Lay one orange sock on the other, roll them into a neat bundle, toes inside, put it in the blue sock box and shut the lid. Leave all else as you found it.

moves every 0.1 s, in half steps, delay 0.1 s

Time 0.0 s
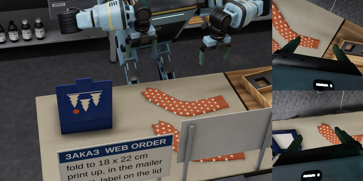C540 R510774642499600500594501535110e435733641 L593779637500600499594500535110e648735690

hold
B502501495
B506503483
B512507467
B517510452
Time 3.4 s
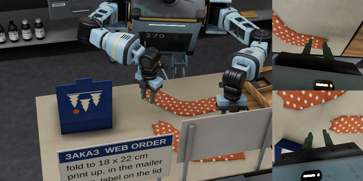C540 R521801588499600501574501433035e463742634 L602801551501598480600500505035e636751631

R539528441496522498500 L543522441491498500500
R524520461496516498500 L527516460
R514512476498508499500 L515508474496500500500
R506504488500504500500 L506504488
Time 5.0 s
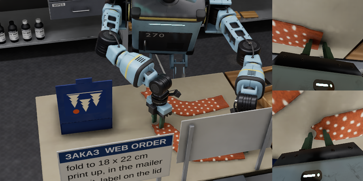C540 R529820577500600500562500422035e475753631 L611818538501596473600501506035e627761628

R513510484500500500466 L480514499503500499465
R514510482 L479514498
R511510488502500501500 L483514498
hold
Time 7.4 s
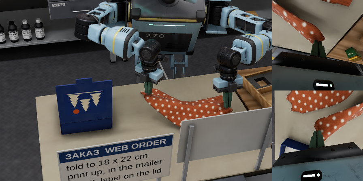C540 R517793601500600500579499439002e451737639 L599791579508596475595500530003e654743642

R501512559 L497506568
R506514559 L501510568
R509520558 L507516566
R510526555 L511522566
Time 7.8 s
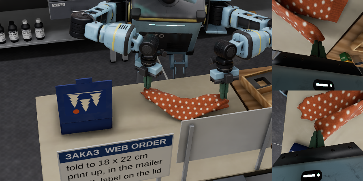C540 R518796613500600499579500439002e447737640 L599793592508596475595500530003e660744646

R510534550e496506500 L510530564
R508538547e498506499 L510538559
R505544543e499512497 L510546552
R506550537 L509552545
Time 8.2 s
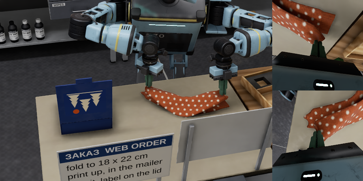C540 R520803623500600499579500439002e446738641 L601800606508596475595500530003e666747652

R504554527 L507558535e512516511
R503552520 L504560527e507520508
R502544514 L501550516e502524501
R501532507 L502536510e500516500
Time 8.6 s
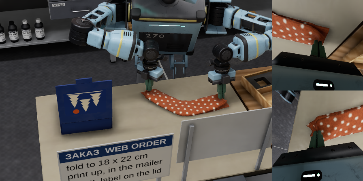C540 R521815629500600499579500439002e446743639 L603813613508597475595500530003e670751655

R501518503 L503520504
R499506502502500501533 L502506501500500500533
R492498507 L510500503
R483498512 L519498507
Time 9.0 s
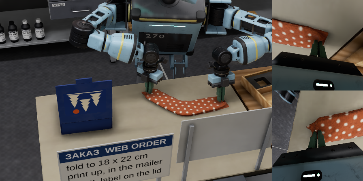C540 R521818630500600500579500439013e447746638 L603817614508597475595500530011e670754655

R483494512 L519494507
R488488510 L515488505
R492472507 L510472503
R493454505500498500504 L499458502500502500506
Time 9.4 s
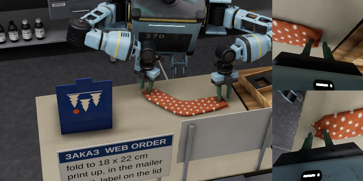C540 R518816632500600500579500439035e444745640 L607814615508597476595500530036e673754658

R485438503500492500500e482464518 L474456507503510499500
R474428503500486500525e471460526 L443464511505520498510
R450426502500472500500e451472538 L408480514508530497500
R430430501500458500537e432484551 L384494517511536496510
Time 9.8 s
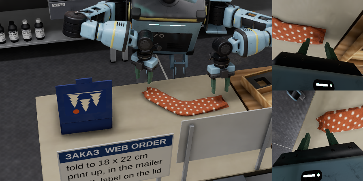C540 R511800633500600500586500449064e436737647 L595806617505597478599498516052e666748651

R417432500500450500500e427490560 L372500518513538497500
R412434500500444500500e432492564 L371502520512540499505
R412434500500442500500e437494567 L371502520512540499500
R412434500499442502500 L369502519510540498500
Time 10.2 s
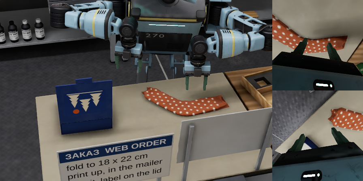C540 R494786634501600500599499483090e424735657 L570806621502599485599496489067e649746638

R414436501499446502500 L371502520510540498500
R420440500499450502500 L371502520512540499500
R440456499499462502500 L372502518512540499500e375506477
R462472499502474501500 L376502518510540498500e376502489
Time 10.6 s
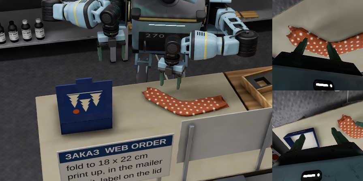C540 R476773634501600499598500522090e413736671 L541806626501600493591496459067e622747627

R482486500 L398500516507532499500
L425500511506524501500
R503502499499500502500 L461502507504514500500
L486500502
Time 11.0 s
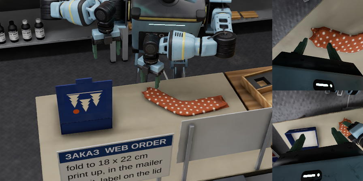C540 R473770634500600500596500530090e411736674 L521806629501600499580498440067e599748626

hold
R500500500
hold
hold
L499520502
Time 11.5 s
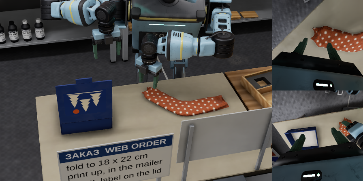C540 R473770634500600500595500530090e411736673 L520806629501600499580498439067e597749626

L500540504
L499554506
L497558505
L498544504
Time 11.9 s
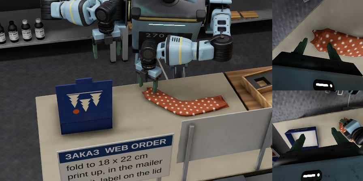C540 R473770634500600500596500530090e411736673 L520817630502600499580498439067e596755626

L500524500
L506512496
L511512492502502501460
L514512489502502501460
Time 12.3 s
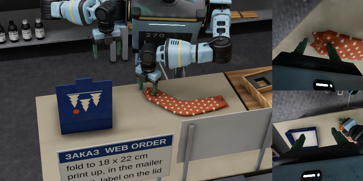C540 R473770634500600500596500530090e411736673 L520819630502600498579497439066e596756626

L513512491502500501460
L510512494504500502461
L506512496504500502490
L503514499504500502492
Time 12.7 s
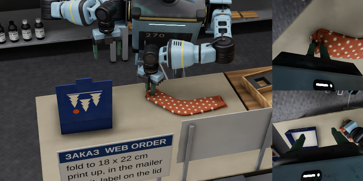C540 R473770634500600500596500530090e411736673 L523819627502600498579497439011e598755626

L503514499502500501492
L502514501502500501493
L501514503
hold
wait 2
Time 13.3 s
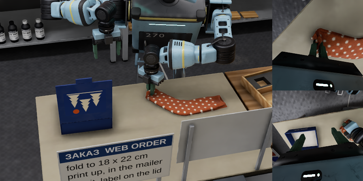C540 R473770634500600500596500530090e411736673 L523819627502600498579497439008e599755626

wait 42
L501512503
L504500500504500504500
L510486494510500512500
L525470481519500525500
L539464472530500538500
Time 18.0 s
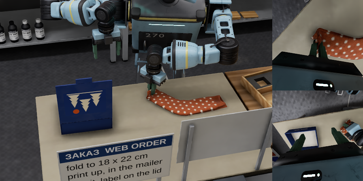C540 R473770634500600500596500530090e411736673 L525817626495600503579506439007e603756625

L547474465536500545500
L548488464536500548500
L539504468531500540500
L527516478523500530500
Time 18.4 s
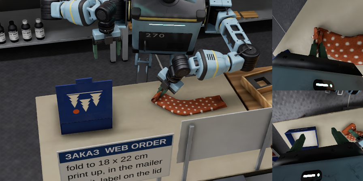C540 R473770634500600500596500530090e411736673 L535812619463589528570546446007e626766628

L514514489512500517500
L504506497504500504527
hold
L499502502
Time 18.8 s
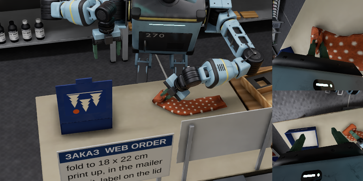C540 R473770634500600500596500530090e411736673 L538814617455582535565558450021e632774631

hold
L503500499
L505488494e505488498
L512476490e508478497
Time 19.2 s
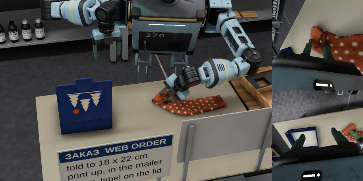C540 R473770634500600500596500530090e411736673 L538814616455582535565557450034e632773631

L518460487496500498500
L518450487493500492529
L504460496484500478500
L489476508472500463500
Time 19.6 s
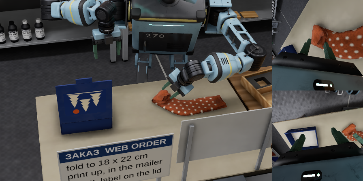C540 R473770634500600500596500530090e411737673 L541805614459585531568552448051e634767630

L476490517464500452500
L471496521461500449500
L470498523463500450500
L471498521465500453500
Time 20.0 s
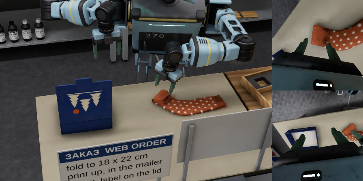C540 R473770634500600500596500530090e411737673 L535803618497600502579504439063e614749626

L479500514474500467500
L489500508486500484500
L498500504495500493500
hold
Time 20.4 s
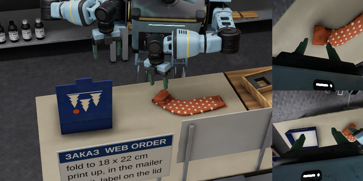C540 R473770634500600500596500530090e411737673 L532803621513599489578483440063e602744627

hold
hold
L502520501502500501497
L504542500500498500500
L507558499500496500500e502524496
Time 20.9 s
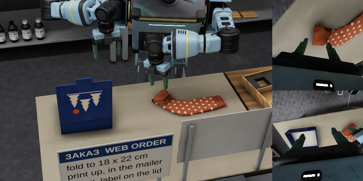C540 R473770634500600500596500530090e411737673 L533806621514598490578483440060e602746626

L506562501
L504552502
L502534501
L504516496
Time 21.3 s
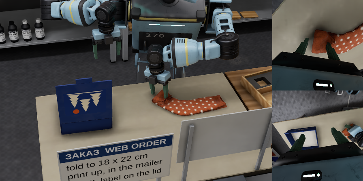C540 R473770634500600500596500530090e411736673 L534818621514598490579482442060e602751626

L511508492500498500460
L514508489498498499460
L518506487499500497460
L514504489499500497464
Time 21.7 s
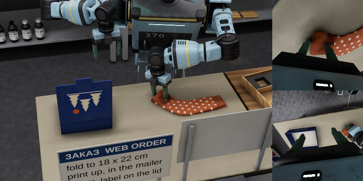C540 R473770634500600500596500530090e411736673 L535818620513599490580483442043e604751626

L506504496500500500490
L503506499500500500493
L501506498500500500493
L500506500502500501495
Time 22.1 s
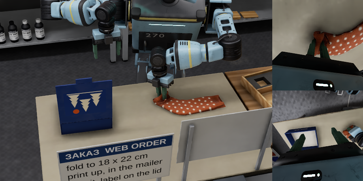C540 R473770634500600500596500530090e411736673 L537818618514598489579482442011e605751626

L500506500502500501495
hold
L500504500
L504492497504500504500
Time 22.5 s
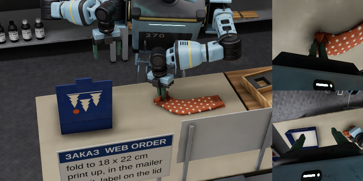C540 R473770634500600500596500530090e411736673 L537818618514598489580483442008e605751626

L511478492511500514500
L523466480520500528500
L535462471529502540500
L542470465536502548500
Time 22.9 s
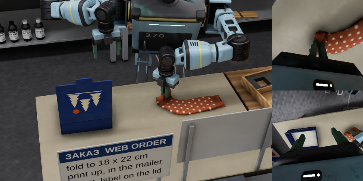C540 R473770634500600500596500530090e411736673 L540813615499600500580501441008e614752626

L543482464539502551500
L541502467537502550500
L538516470532502543500
L524522479521500529500
